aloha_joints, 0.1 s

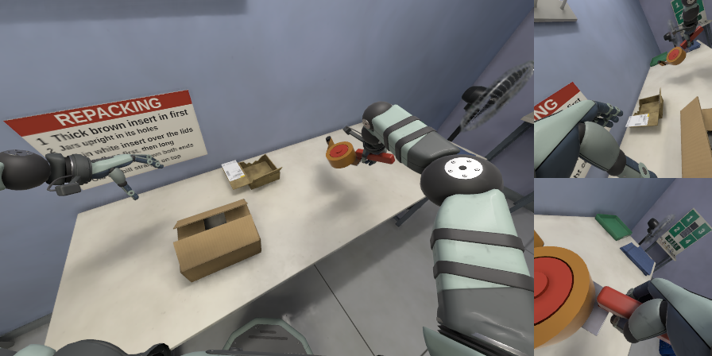R joints 111 22 56 46 73 4 -6, 670 -351 202, 11 6 -99, 52 -85 0, 0, tips 12 34 101, 18 44 103, 4 40 102, -10 44 101. L joints 146 90 64 109 63 -24 -71, 450 337 298, 11 -41 -91, -91 32 -25, 81, tips 13 11 103, 18 -90 104, 3 -90 105, -11 -90 103. Torso joints 713. Base. Head 2 46. Camera 136 4 647, 69 3 -72, 4 -100 0
[2.556, 1.570, 1.114, 1.909, 1.094, -0.417, -1.232, 1.00, 0.013, 0.011, 0.103, 0.018, -0.090, 0.104, 0.003, -0.090, 0.105, -0.011, -0.090, 0.103, 1.946, 0.378, 0.981, 0.803, 1.280, 0.071, -0.107, 0.00, 0.012, 0.034, 0.101, 0.018, 0.044, 0.103, 0.004, 0.040, 0.102, -0.010, 0.044, 0.101, 0.713, 0.000, 0.000, 0.000, 0.039, 0.802]

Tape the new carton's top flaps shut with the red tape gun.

[2.556, 1.571, 1.114, 1.910, 1.095, -0.417, -1.232, 1.00, 0.013, 0.011, 0.103, 0.018, -0.090, 0.103, 0.003, -0.089, 0.105, -0.011, -0.089, 0.103, 1.995, 0.354, 0.971, 0.749, 1.313, 0.021, -0.152, 0.00, 0.015, 0.053, 0.093, 0.017, 0.032, 0.098, 0.004, 0.039, 0.102, -0.010, 0.044, 0.101, 0.713, 0.000, 0.000, 0.000, 0.040, 0.803]
